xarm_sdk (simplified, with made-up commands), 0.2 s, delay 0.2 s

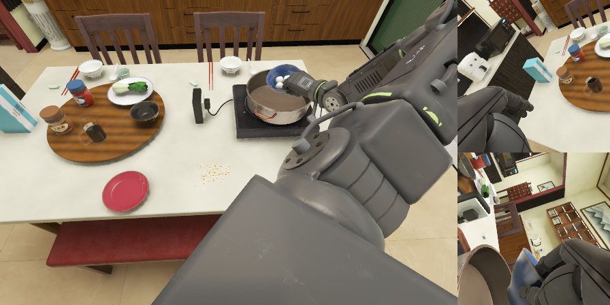R 300 -663 223, 45 -49 -75, 88 9 47, 0, tips 17 36 103, 18 47 105, 6 40 103, -10 39 101, -21 41 91. L 570 -11 445, 0 0 -100, -100 0 0, 81, tips 13 10 103, 18 -89 104, 3 -90 105, -11 -90 102, -24 -88 86. Camera 97 -62 688, 36 -47 -81, -80 -60 0
right.set_servo_cartesian([299.6, -663.2, 222.9, 147.7, 28.0, 79.5])
right.set_gripper_position(0)
right.move_thumb(17.0, 36.1, 102.6)
right.move_index(17.6, 46.7, 105.0)
right.move_middle(5.7, 39.6, 103.1)
right.move_ring(-9.7, 38.6, 101.0)
right.move_little(-21.4, 41.1, 91.2)
left.set_servo_cartesian([569.9, -11.2, 445.4, 179.9, 0.1, -90.0])
left.set_gripper_position(850)
left.move_thumb(12.7, 10.3, 103.3)
left.move_index(17.7, -89.0, 104.3)
left.move_middle(3.3, -89.5, 105.3)
left.move_ring(-10.5, -90.1, 102.1)
left.move_little(-23.7, -87.9, 85.7)

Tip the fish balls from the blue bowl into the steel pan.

right.set_servo_cartesian([297.4, -717.3, 203.7, 158.2, 48.0, 86.6])
right.move_thumb(12.2, 70.1, 78.6)
right.move_index(15.2, 20.1, 89.2)
right.move_middle(4.4, 32.8, 99.0)
right.move_ring(-8.9, 35.3, 99.5)
right.move_little(-20.3, 39.9, 90.5)
left.set_servo_cartesian([569.7, -10.8, 445.4, 179.9, 0.1, -90.0])
